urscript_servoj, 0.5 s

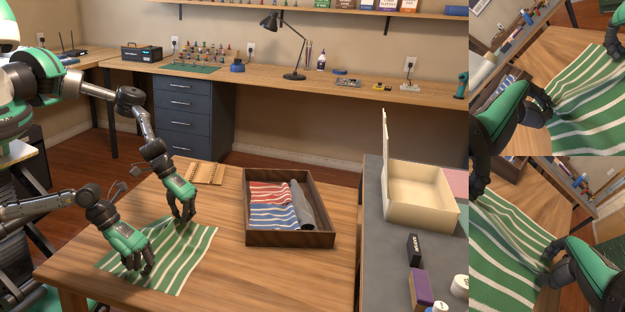R joints 51 13 -42 75 17 -69 32, 643 -67 772, 0 0 -100, 100 9 0, 32, tips 15 24 125, 24 70 126, 6 71 125, -10 41 66, -22 39 60. L joints 78 37 -82 81 45 -56 52, 645 139 794, 0 -1 -100, -100 7 0, 0, tips 15 -40 123, 23 -55 124, 6 -55 124, -10 -43 56, -22 -42 51. Torso joints 215. Base. Camera 1146 -629 1425, -36 83 -42, 91 42 4
servoj([0.8957, 0.2312, -0.7401, 1.3107, 0.2944, -1.2012, 0.5662]) # right
rq_move(169) # right
set_thumb([0.015, 0.024, 0.125]) # right
set_index([0.024, 0.070, 0.126]) # right
set_middle([0.006, 0.071, 0.125]) # right
set_ring([-0.010, 0.041, 0.066]) # right
set_little([-0.022, 0.039, 0.060]) # right
servoj([1.3527, 0.6379, -1.4348, 1.4216, 0.7922, -0.9708, 0.9007]) # left
rq_move(255) # left
set_thumb([0.015, -0.040, 0.123]) # left
set_index([0.023, -0.055, 0.124]) # left
set_middle([0.006, -0.055, 0.124]) # left
set_ring([-0.010, -0.043, 0.056]) # left
set_little([-0.022, -0.042, 0.051]) # left
set_torso([0.215])
set_base([0.000, 0.000, 0.0000])

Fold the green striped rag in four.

servoj([0.9010, 0.2245, -0.7447, 1.3006, 0.3122, -1.1835, 0.5339]) # right
rq_move(187) # right
set_thumb([0.015, 0.025, 0.124]) # right
set_index([0.024, 0.068, 0.125]) # right
set_middle([0.006, 0.069, 0.125]) # right
set_ring([-0.010, 0.040, 0.067]) # right
set_little([-0.021, 0.038, 0.059]) # right
servoj([1.3531, 0.6440, -1.4331, 1.4160, 0.8221, -0.9454, 0.8419]) # left
set_thumb([0.016, -0.051, 0.119]) # left
set_index([0.022, -0.050, 0.123]) # left
set_middle([0.006, -0.049, 0.121]) # left
set_ring([-0.010, -0.042, 0.056]) # left
set_base([0.000, 0.000, -0.0001])
